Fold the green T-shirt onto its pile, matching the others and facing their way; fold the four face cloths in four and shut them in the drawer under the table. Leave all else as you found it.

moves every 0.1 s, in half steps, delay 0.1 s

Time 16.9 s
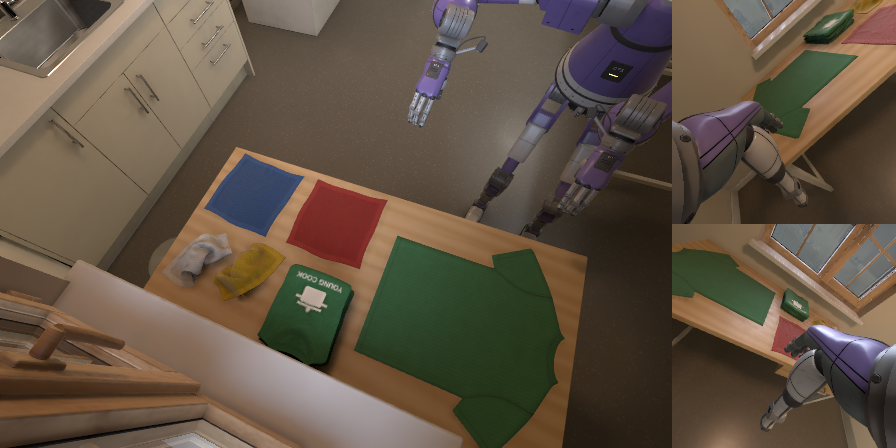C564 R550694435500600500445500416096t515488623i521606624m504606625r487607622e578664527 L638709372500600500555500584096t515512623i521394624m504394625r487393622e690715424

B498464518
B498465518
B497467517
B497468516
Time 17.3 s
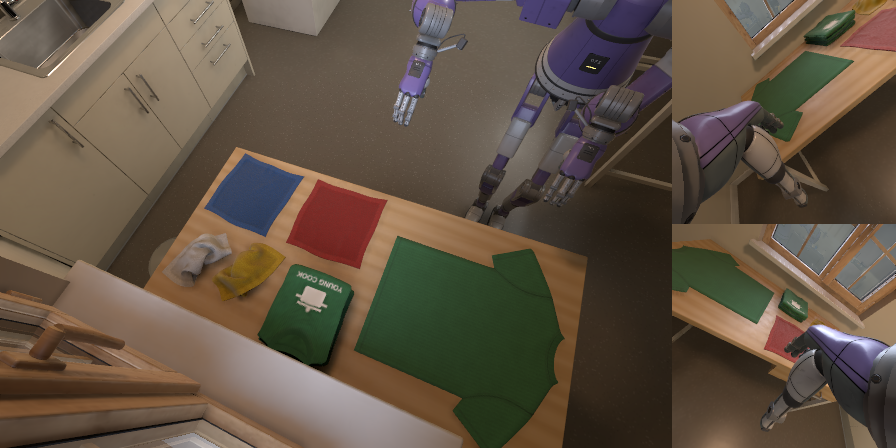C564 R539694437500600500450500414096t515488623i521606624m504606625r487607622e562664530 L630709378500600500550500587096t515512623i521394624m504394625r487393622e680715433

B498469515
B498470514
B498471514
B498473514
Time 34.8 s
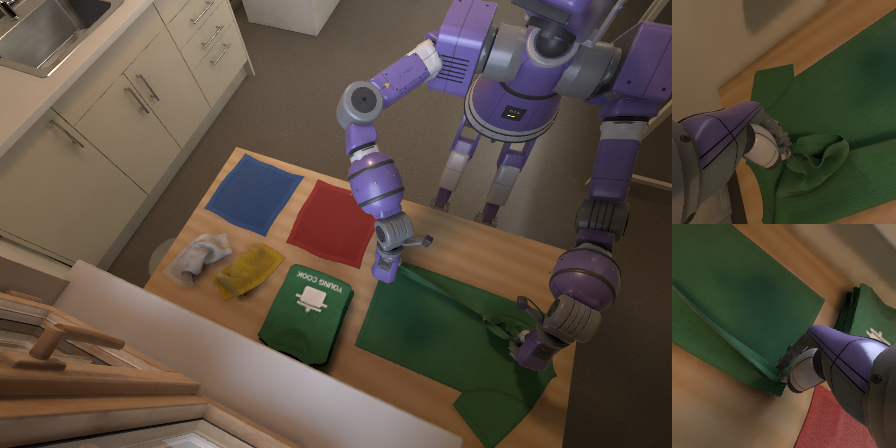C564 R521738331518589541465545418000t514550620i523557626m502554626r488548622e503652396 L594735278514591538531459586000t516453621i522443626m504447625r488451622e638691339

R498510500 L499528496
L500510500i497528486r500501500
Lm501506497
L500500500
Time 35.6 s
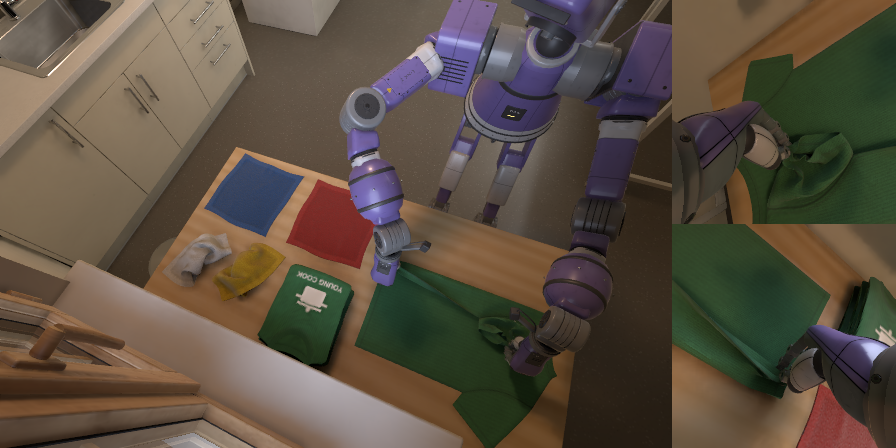C564 R521740331519588544465548419000t514550620i523557626m502554626r488548622e503653395 L593741277513591540528458586000t516452621i521443626m506453622r488452622e636689339

L491504477
L493502481
L495502489
L499500496
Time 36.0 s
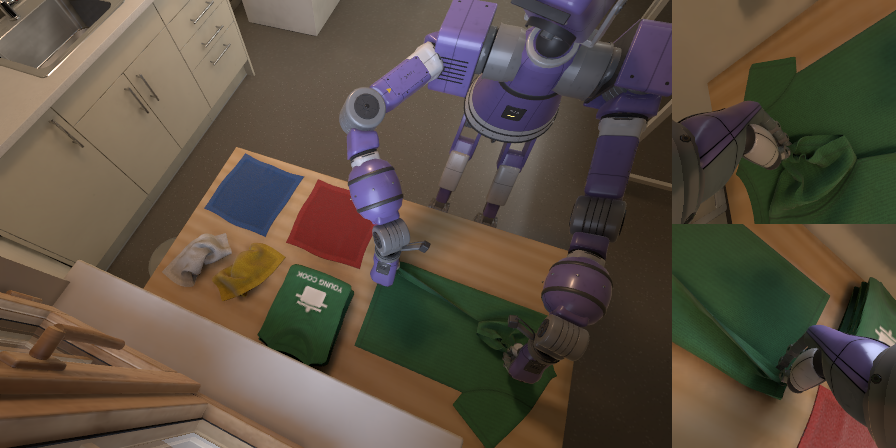C564 R521740331519588543465547419000t514550620i523557626m502554626r488548622e503653396 L592741272513590541528457586000t516452621i521443626m506453622r488452622e631683337

hold
hold
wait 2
Lt505468480
R500500500498498502500t505524485i496476489m502489494r500503500 Lt504474485i498524489m499503498r499497500
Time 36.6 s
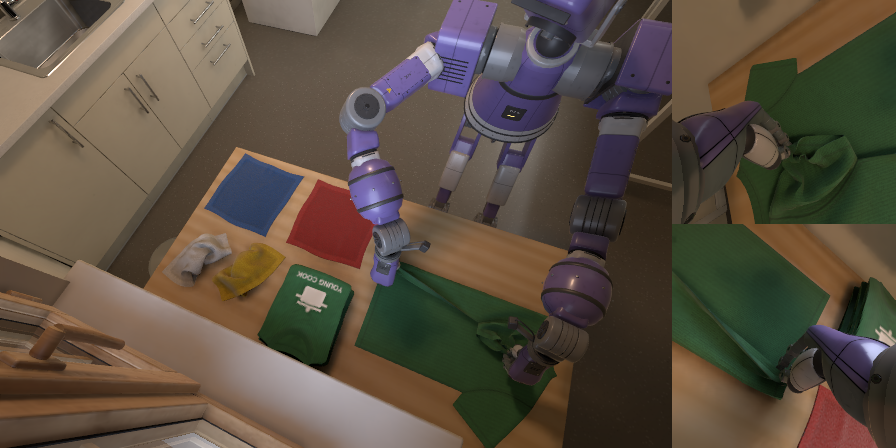C564 R521740331519588543465547419000t514550620i523557626m502554626r488548622e503653396 L592741272513591540528458586000t516452621i521443626m506453622r488452622e631683337

R500498500t503502498i498493496m502503498r500509500 L498498500t501496497i499507496m499490501r500491500
R500496500498500502500t501477504i498511499m501514499r500519500 Lt500522504i499489499m499481503r500480501
Rt500469505i498517500m501515500r500522501 L500496500t500531504i500484499m500478503r500478501
R500496500t501466504i498517499m501518500r500514500 L500496498t500532503i500482500m500483502r500486500
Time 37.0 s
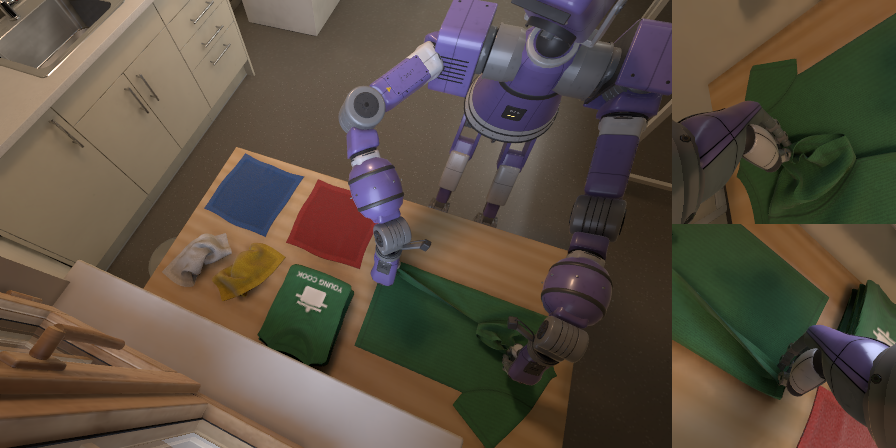C564 R521740331518589542465545418018t515533623i522566625m503566625r488566622e503653396 L592741272513591540528458586018t515468624i521434625m504436625r487433623e631683337

R500494498t500484501i499509500m501509501r500508499 L500496498500500498500t500514500i500491500m500490500r500492499
R500494498t500496500i500502500 L500494500t500503500i500498500
R500494500t500502500 L500492502t500498500
R500492500i500499500r500501500 L500492500i500501500
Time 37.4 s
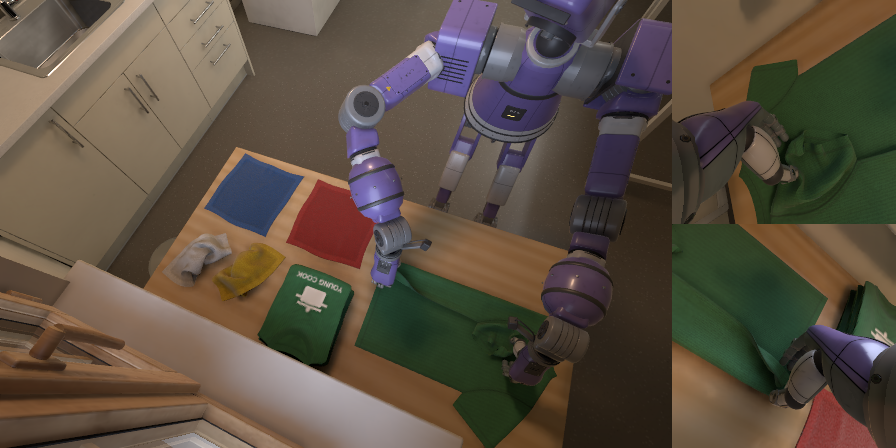C564 R521739330518589542465545418042t515518624i521575625m504575626r488574621e503652396 L592740272514590540528457586041t515482624i521425625m504426625r487425622e631682337

R500492500 L500492500
R500492500 L500492500
R500492502 L500492500
R500490502 L500490500
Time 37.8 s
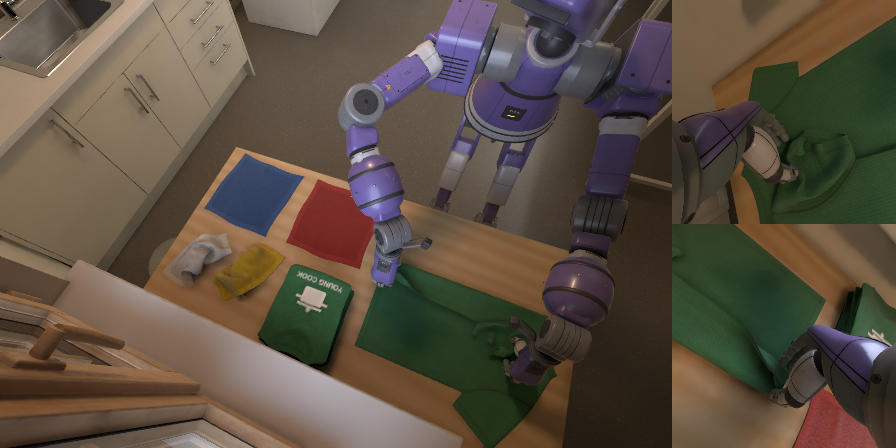C564 R521737330518589542465545418040t515519624i521575625m504575626r487574621e502651397 L592738272514590540528457586040t515481624i521425625m504426625r487425622e631682337

R498486500498500502500 L500484500498500502500
R497472494489500505500 L497472495491504505500
R495460489481500507500 L495460491483506506500
R494456487477500509500 L497454490479508507500
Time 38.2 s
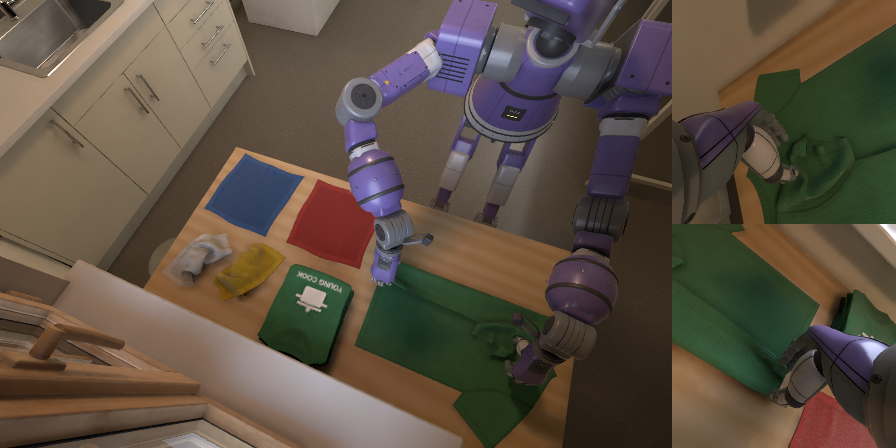C564 R520731329515593535464538415040t515519624i521575625m504575626r487575621e501647399 L591732271512593534531464588040t515481624i521425625m504426625r487425622e634685337

R496458487476500511500 L495454491479508509500
R496456485476500511500 L495454489479508509500
R496458487479500509500 L495458491481506507500
R497474494487500506500 L497474494489504505500
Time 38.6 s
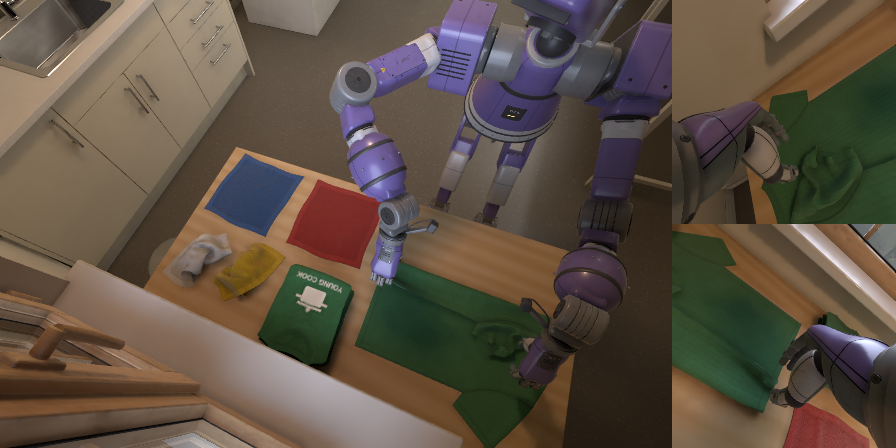C564 R519723326508598520462522410040t515519624i521575625m504575626r487575621e499643403 L590724268508598519537479590040t515481624i521425625m504426625r487425622e639689338

L498490498496502501500
hold
hold
hold
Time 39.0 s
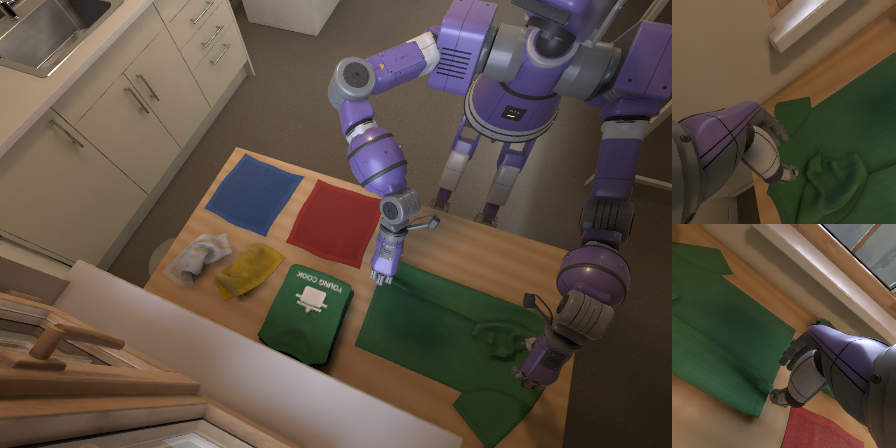C564 R519721325506598516461517409040t515519624i521575625m504575626r487575621e498641405 L590721267508598516539483591040t515481624i521425625m504426625r487425622e640690338

R498498502
R489494505498504498500
R476488511498508498500
R465482517498510498500
R456478524496514497500
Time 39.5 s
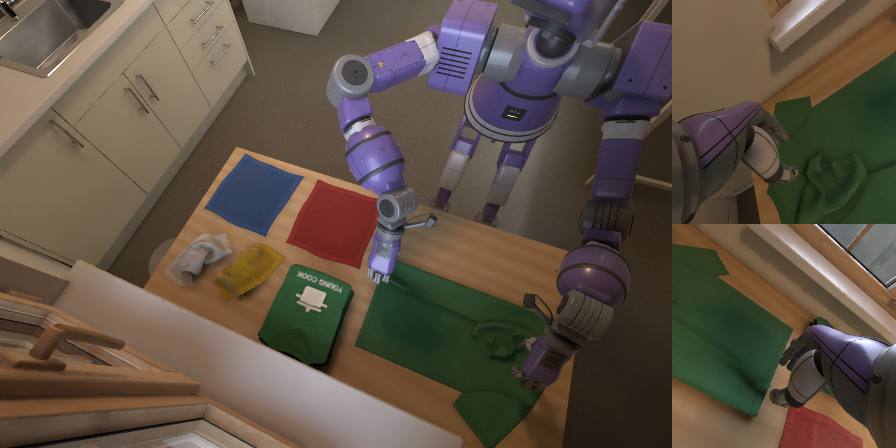C564 R516720326508599515459517410040t515519624i521575625m504575626r487575621e497641407 L590721267507598516539483591040t515481624i521425625m504426625r487425622e640690338

R447474533497518495500
R442468540495522493500e480482560
R439464548493526491500e481476568
R440462554494528487500e481482576
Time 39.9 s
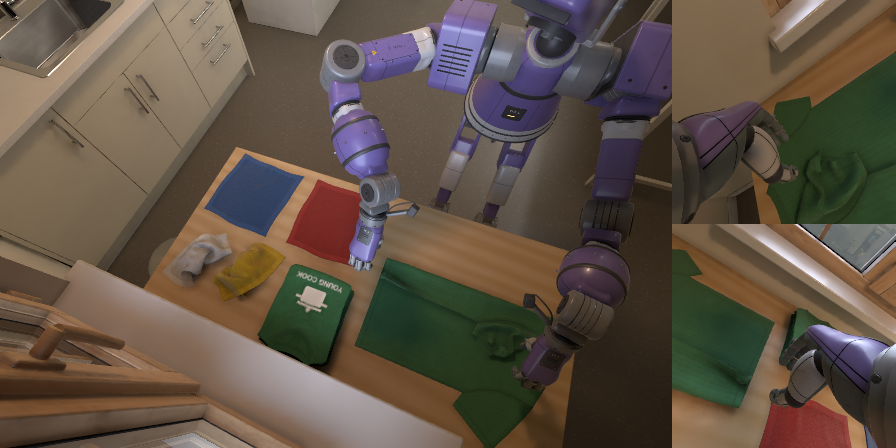C564 R504713334514599509446516417040t515519624i521575625m504575626r487575621e491636422 L590721267507598516539483591040t515481624i521425625m504426625r487425622e640689338

R441464562492530485500e484490587 Le500498502
R449466566489530480500e489494595
R458470571487532476500e491510598
R468472570484534472500e498520605
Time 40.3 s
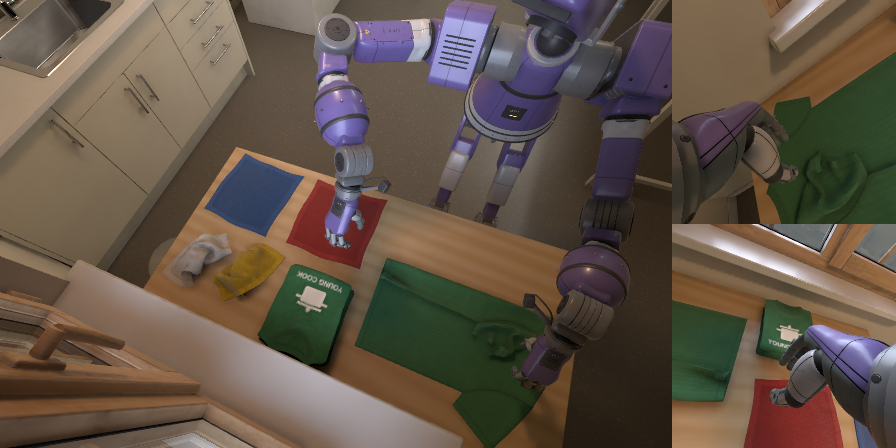C564 R492705347528596497431518430040t515519624i521575625m504575626r487575621e488636442 L590722268508598516539482590040t515481624i521425625m504426625r487425622e640690338

R483476564482532467500e502532601
R499486563481532461500e510554602
R515482549477528459500e515560593
R533490539474524454500e521572582
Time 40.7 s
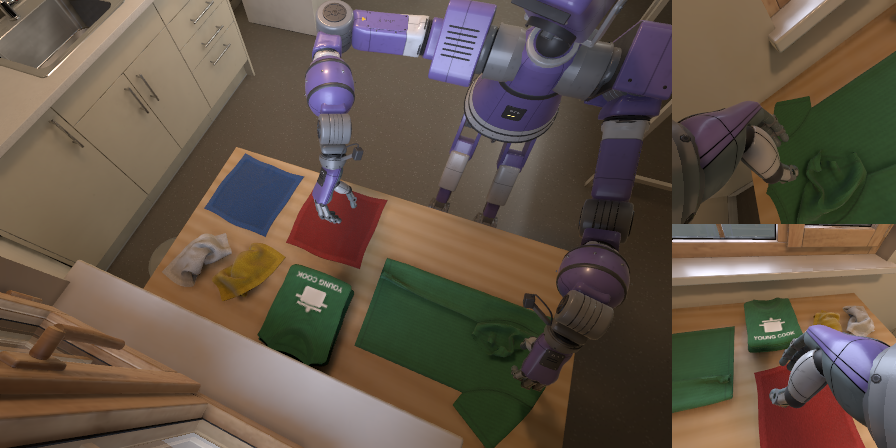C564 R491700360549584475422529445040t515519624i521575625m504575626r487575621e490647464 L590721267507598516539483591040t515481624i521425625m504426625r487425622e640689338

R549486525471522450500e527588570 Le500504502
R548488515473512460500e531600555
R517506510482494498500e530608528
R480532513493482535500e530604504
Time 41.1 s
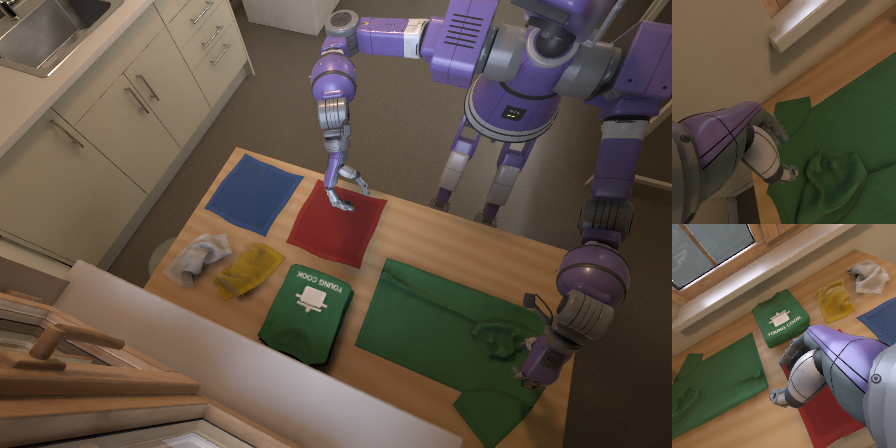C564 R500697365566559454426541447040t515519624i521575625m504575626r487575621e496668476 L590721268507598516539483591040t515481624i521425625m504426625r487425622e640690338

R469542504499478548500e528600486
R468560496506482547500e533606466
R474576482511486540500e537610449
R488582468514486532500e540604431
